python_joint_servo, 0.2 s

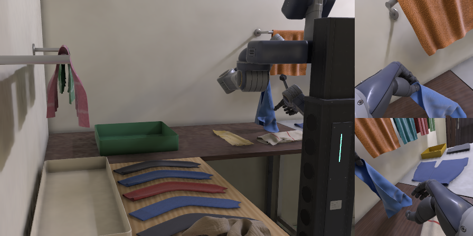R joints 53 -25 -94 128 -76 -75 107, 419 -110 150, 81 20 -55, 26 -97 3, 45, tips 15 17 124, 21 77 125, 4 77 125, -12 78 122, -27 79 109. L joints -9 85 -54 77 22 -98 60, 575 -101 303, 31 -9 -95, -95 0 -31, 0, tips 15 -38 126, 21 -52 126, 4 -50 126, -12 -47 122, -28 -49 110. Torso joints 474. Base. Camera -1286 880 468, 95 -26 -19, -26 -96 0
right.servo_j([0.933, -0.443, -1.632, 2.226, -1.333, -1.316, 1.868])
right.gripper.move(0.045)
right.move_thumb(0.015, 0.017, 0.124)
right.move_index(0.021, 0.077, 0.125)
right.move_middle(0.004, 0.077, 0.125)
right.move_ring(-0.012, 0.078, 0.122)
right.move_little(-0.027, 0.079, 0.109)
left.servo_j([-0.155, 1.478, -0.942, 1.348, 0.377, -1.704, 1.052])
left.gripper.move(0.000)
left.move_thumb(0.015, -0.038, 0.126)
left.move_index(0.021, -0.052, 0.126)
left.move_middle(0.004, -0.050, 0.126)
left.move_ring(-0.012, -0.047, 0.122)
left.move_little(-0.028, -0.049, 0.110)
torso.move(0.474)
base.move(0.000, 0.000, 0.000)

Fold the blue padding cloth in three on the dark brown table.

right.servo_j([0.994, -0.451, -1.716, 2.189, -1.376, -1.357, 1.925])
right.move_thumb(0.015, 0.016, 0.124)
left.servo_j([-0.173, 1.491, -0.941, 1.297, 0.377, -1.678, 1.042])
left.move_thumb(0.017, -0.061, 0.117)
left.move_index(0.020, -0.038, 0.121)
left.move_middle(0.005, -0.045, 0.123)
left.move_ring(-0.012, -0.048, 0.122)
